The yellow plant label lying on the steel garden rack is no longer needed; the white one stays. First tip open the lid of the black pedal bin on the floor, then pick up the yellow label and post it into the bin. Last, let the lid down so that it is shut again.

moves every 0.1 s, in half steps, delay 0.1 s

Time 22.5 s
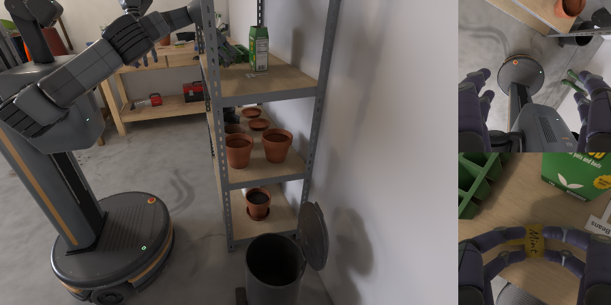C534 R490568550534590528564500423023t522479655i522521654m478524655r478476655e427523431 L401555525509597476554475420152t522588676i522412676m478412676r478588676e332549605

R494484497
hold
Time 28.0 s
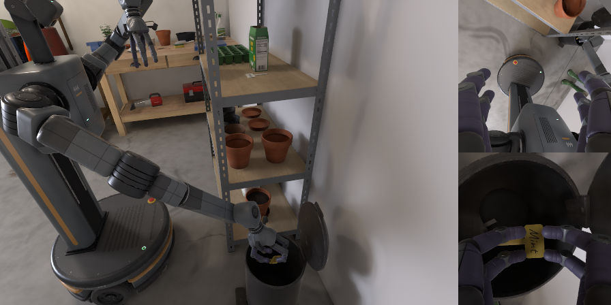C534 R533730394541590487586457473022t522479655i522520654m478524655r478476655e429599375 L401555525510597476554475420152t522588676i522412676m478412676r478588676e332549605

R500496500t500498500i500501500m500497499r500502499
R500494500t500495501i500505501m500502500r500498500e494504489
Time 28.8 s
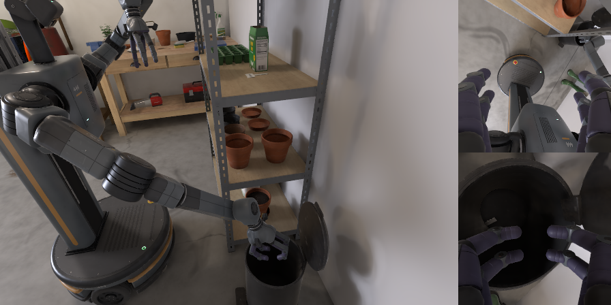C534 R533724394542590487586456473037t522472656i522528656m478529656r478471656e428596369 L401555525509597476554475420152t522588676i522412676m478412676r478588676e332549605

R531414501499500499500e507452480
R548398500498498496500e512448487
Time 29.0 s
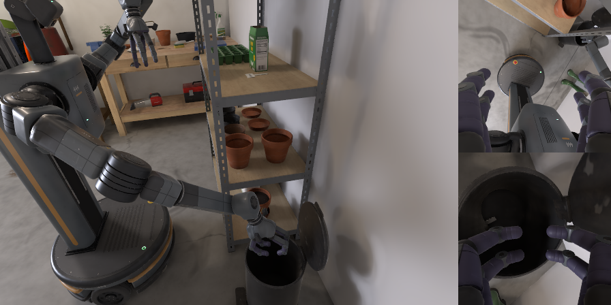C534 R533716394542590487586456473036t522472656i522528656m478528656r478472656e428591364 L401555525509597476554475420152t522588676i522412676m478412676r478588676e332549605

R552388501498496496500e509448487
R555382498498496496500e505450488
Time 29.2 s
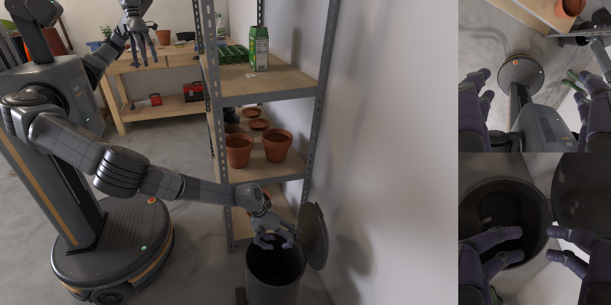C534 R537708394543589487585455473036t522472656i522528656m478528656r478472656e429585363 L401555525509597476554475420152t522588676i522412676m478412676r478588676e332549605

R557380500497494495500e507452493
R558382498498494493500e505454494
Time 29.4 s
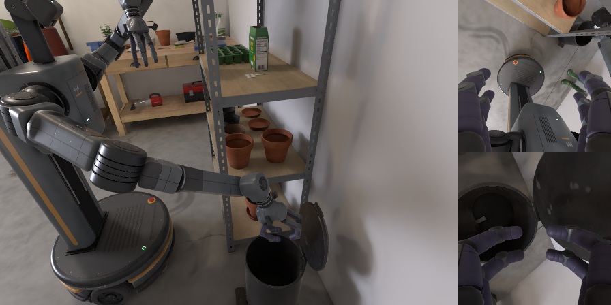C534 R545692394545588487585453475036t522473656i522528656m478528656r478472656e430580361 L401555525509597476554475420152t522588676i522412676m478412676r478588676e332549605

R559384497500492492500e504456496
R562388497498492490500
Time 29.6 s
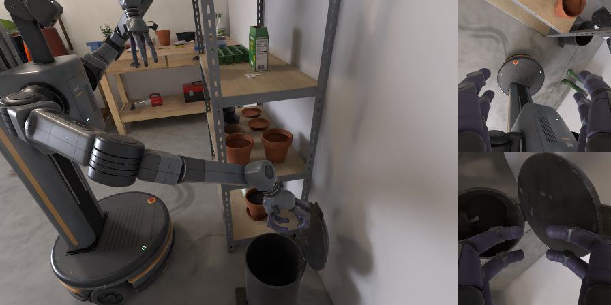C534 R551679394548587488584450478036t522473656i522528656m478528656r478472656e431575360 L401556525509597476554475420152t522588676i522412676m478412676r478588676e332549605

R564398498497490489500
R559422500498490487500
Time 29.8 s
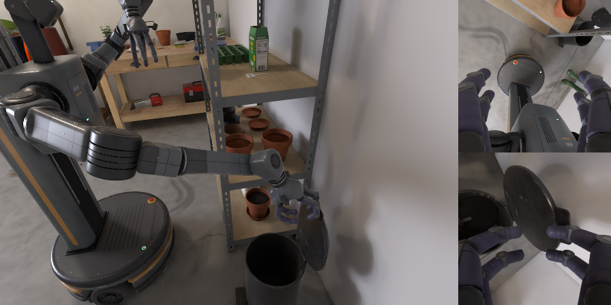C534 R558666393552585489583447481036t522473656i522528656m478528656r478472656e431571360 L401555525510597476554475420152t522588676i522412676m478412676r478588676e332549605

R556442497496492486500
R544468496498492487500
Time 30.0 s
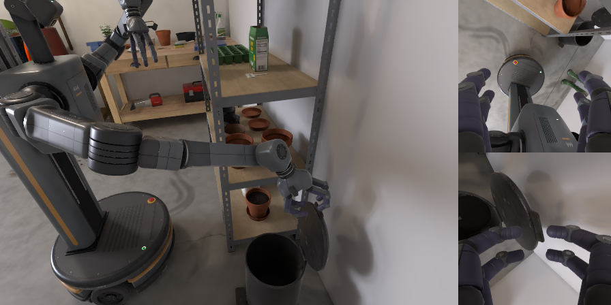C534 R565657394556582491581443485036t522473656i522528656m478528656r478472656e432569362 L401555525510597476554475420152t522588676i522412676m478412676r478588676e332549605

R533486500498494490500
R517498499
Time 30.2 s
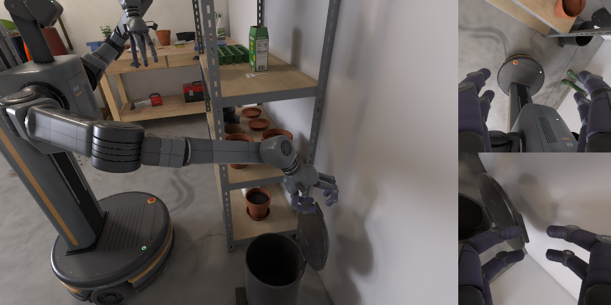C534 R570653393560580492579440488036t522473656i522528656m478528656r478472656e433569363 L401555525510597476554475420152t522588676i522412676m478412676r478588676e332549605

R507500501500498497500
R500500500
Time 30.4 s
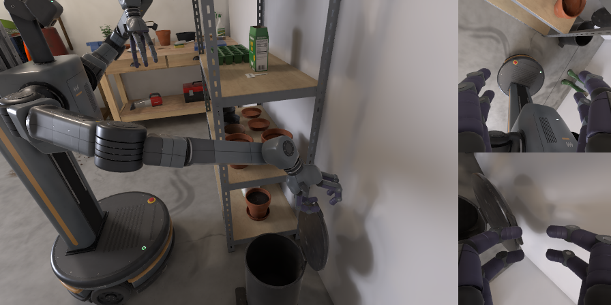C534 R572652393561579492578438489036t522473656i522528656m478528656r478472656e434569365 L401555525510597476554475420152t522588676i522412676m478412676r478588676e332549605

hold
R499502499
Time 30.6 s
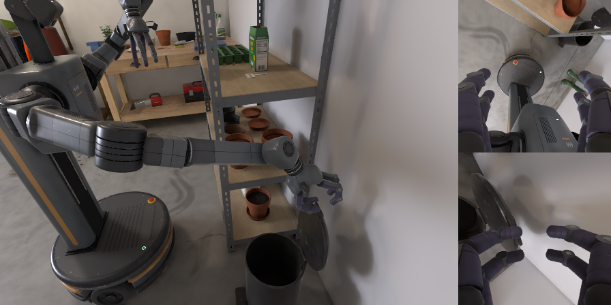C534 R572652393562578492578438489036t522473656i522528656m478528656r478472656e433570365 L401555525510597476554475420152t522588676i522412676m478412676r478588676e332549605

R500514500e503500505
R497532500e503506508
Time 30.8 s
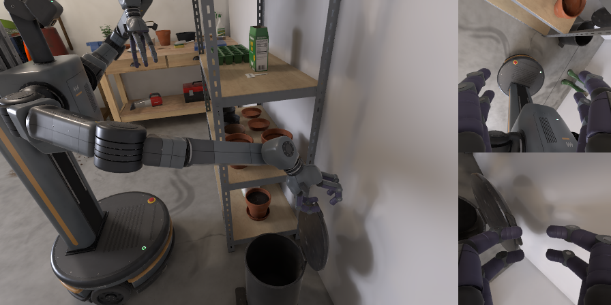C534 R572653393562578492577438489036t522473656i522528656m478528656r478472656e433570364 L401555525510597476554475420152t522588676i522412676m478412676r478588676e332549605

R496550502
R494564500
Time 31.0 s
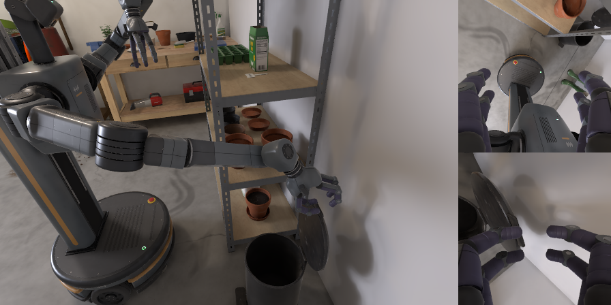C534 R572655393562578492578438489036t522473656i522528656m478528656r478472656e434570365 L401556525509597476554475420152t522588676i522412676m478412676r478588676e332549605

R496564502
R493554502
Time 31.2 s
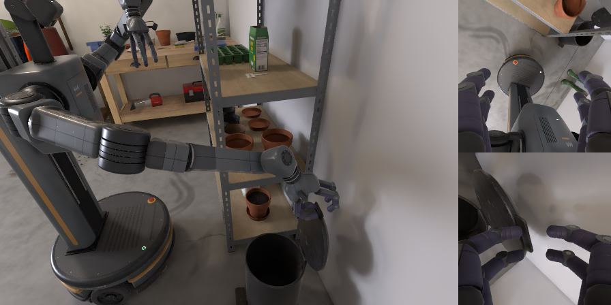C534 R572663393562578492578438489036t522473656i522528656m478528656r478472656e434574367 L401555525510597476554475420152t522588676i522412676m478412676r478588676e332549605

R476540500500500497500t500496503
R456528495497498495500t500495504e479496452
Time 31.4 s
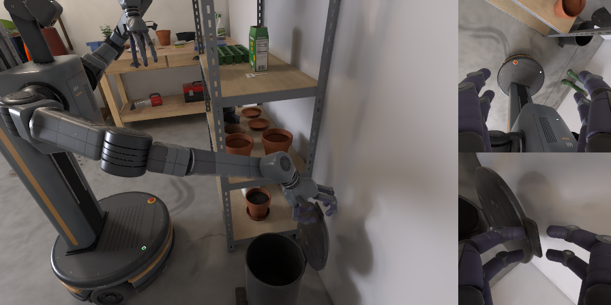C534 R571667394562578493577438489032t522477652i522528656m478528656r478472656e434576368 L401555525510597476554475420152t522588676i522412676m478412676r478588676e332549605

R436506494497496492500
R416498495499494489500
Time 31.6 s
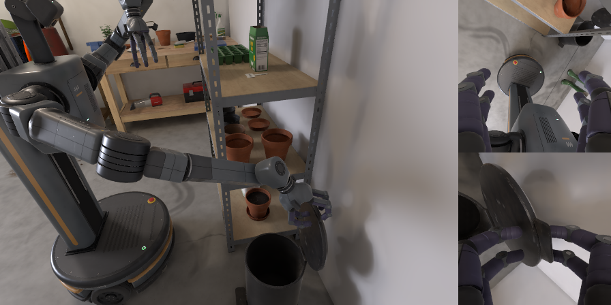C534 R566671393563577492576436490036t522472655i522528656m478528656r478472656e432576363 L402556525509597476554475420152t522588676i522412676m478412676r478588676e332549605

R402506495501494487500m500499500
R395518494499494489500e438506420
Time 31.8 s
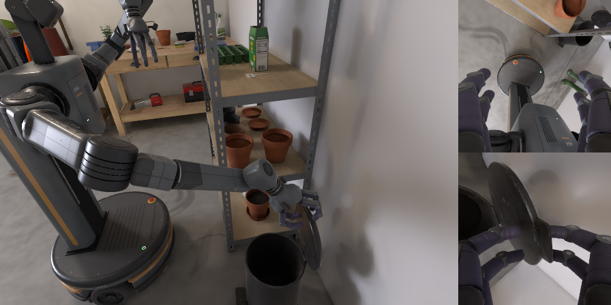C534 R558671393566574493574433492037t522472656i522528656m478528656r478472656e426575353 L401555525509597476554475420152t522588676i522412676m478412676r478588676e333549605

R395528494499494489500e434508430
R398534494501492487500e437516441
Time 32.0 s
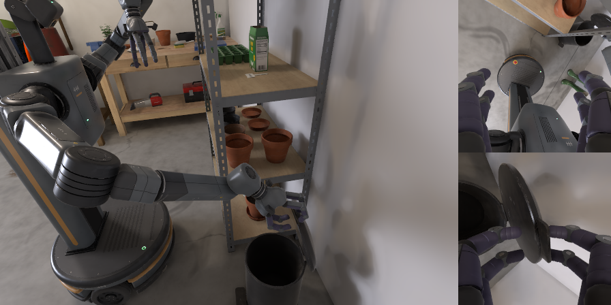C534 R546672392570571494571430494037t522472656i522528656m478528656r478472656e419576344 L401555525509597476554475420152t522588676i522412676m478412676r478588676e332549605

R405548495501492487500e442524454
R410564495499494489500e453532469
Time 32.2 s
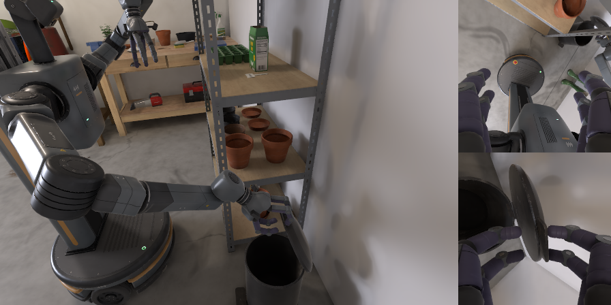C534 R535676392573568495568427496037t522472656i522528656m478528656r478472656e412578338 L401555525509597476554475420152t522588676i522412676m478412676r478588676e332549605

R420576496499494489500e465536482
R432584495501492487500e477536493
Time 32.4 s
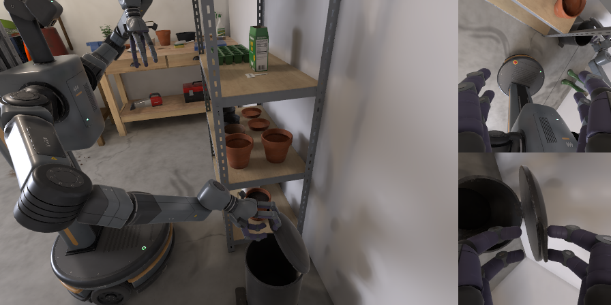C534 R525682392576565497565424498037t522472656i522528656m478528656r478472656e407581335 L401555525509597476554475420152t522588676i522412676m478412676r478588676e332549605

R442592496501492487500e488542505
R449594497499494489500e494546513
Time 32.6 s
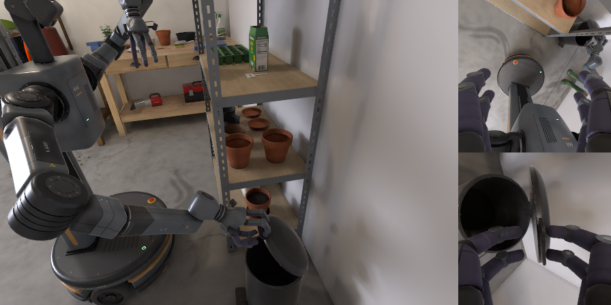C534 R518691391579561499561421499037t522472656i522528656m478528656r478472656e405585334 L401555525509597476554475420152t522588676i522412676m478412676r478588676e332549605

R459588498501494490500e500546518
R467580500501494490500
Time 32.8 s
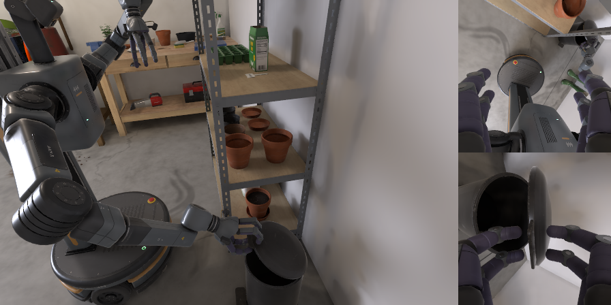C534 R512701391582557500557418501037t522472656i522528656m478528656r478472656e404590335 L401555525510597476554475420152t522588676i522412676m478412676r478588676e332549605

R477574498501494493500t500501500
R482568500501496493500
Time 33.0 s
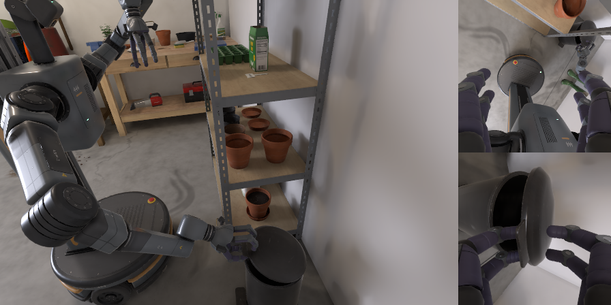C534 R509710391584554502554416502037t522472656i522528656m478528656r478472656e404595338 L401555525510597476554475420152t522588676i522412676m478412676r478588676e332549605

R490552499500496494500
R493538502501496496500
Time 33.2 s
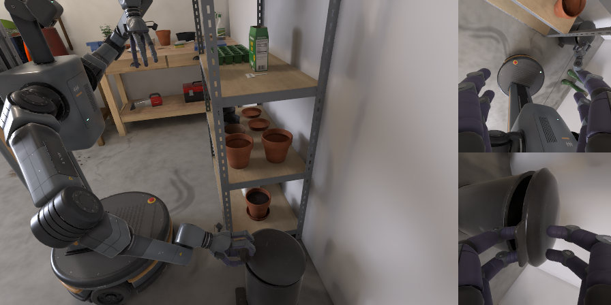C534 R507718391585552504552414502036t522472656i522528656m478528656r478472656e404600341 L401555525510597476554475420152t522588676i522412676m478412676r478588676e332549605

R497522500500498497500e508512515
R499514499
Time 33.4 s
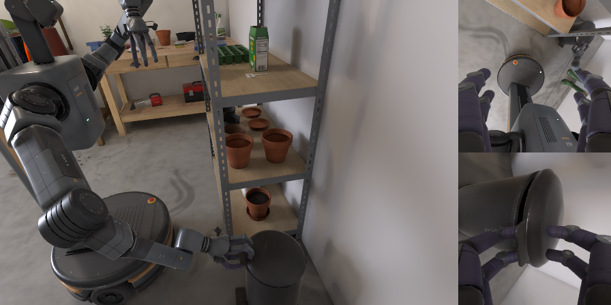C534 R506722391586550505550413503036t522472656i522528656m478528656r478472656e405603343 L401555525510597476554475420152t522588676i522412676m478412676r478588676e332549605

R500508500500500500500
R499508499
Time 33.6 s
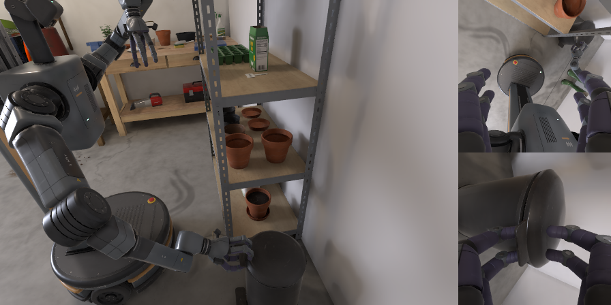C534 R506724391587550505549413503036t522472656i522528656m478528656r478472656e406604344 L401555525510597476554475420152t522588676i522412676m478412676r478588676e332549605

R500508500
R500508500
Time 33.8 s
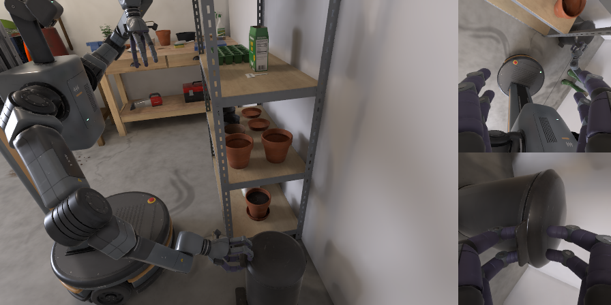C534 R506725391587549505549413503036t522472656i522528656m478528656r478472656e406605345 L401555525510597476554475420152t522588676i522412676m478412676r478588676e332549605

R500508500
R497508500
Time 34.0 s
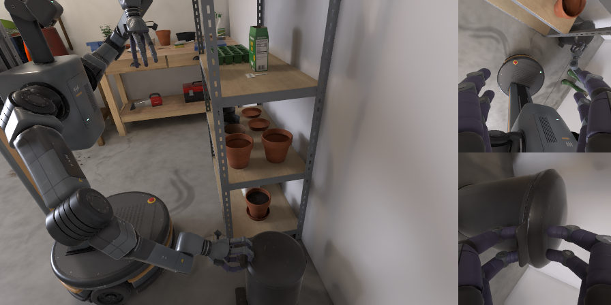C534 R506726391587550505549413503036t522472656i522528656m478528656r478472656e406605345 L401555525509597476554475420152t522588676i522412676m478412676r478588676e332549605

R497508500
R500508500
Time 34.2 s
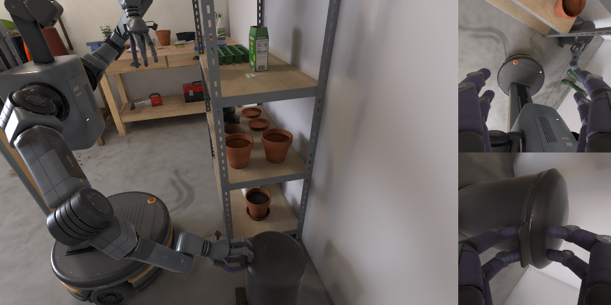C534 R506727391587550505550413503036t522472656i522528656m478528656r478472656e406606346 L401555525509597476554475420152t522588676i522412676m478412676r478588676e332549605

hold
hold
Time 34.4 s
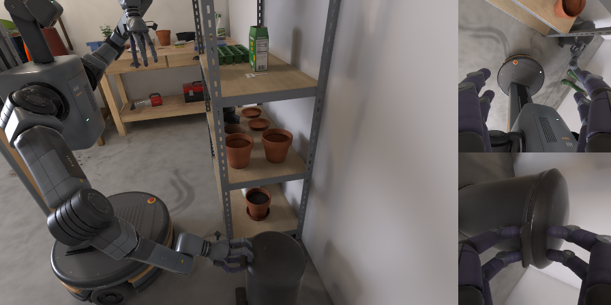C534 R506727391587549505549413503037t522472656i522529656m478529656r478472656e406606346 L401555525510597476554475420152t522588676i522412676m478412676r478588676e332549605

hold
R489506498
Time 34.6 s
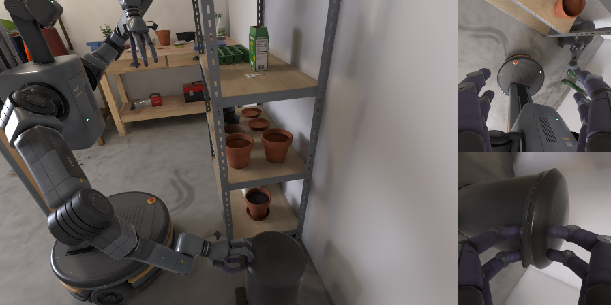C534 R506727391587549505549413503037t522472656i522529656m478529656r478472656e406606346 L401555525510597476554475420152t522588676i522412676m478412676r478588676e332549605

R476506497t500495500i500503501m500503500r500495500
R461504495t500491506i500510508m500509507r500490507
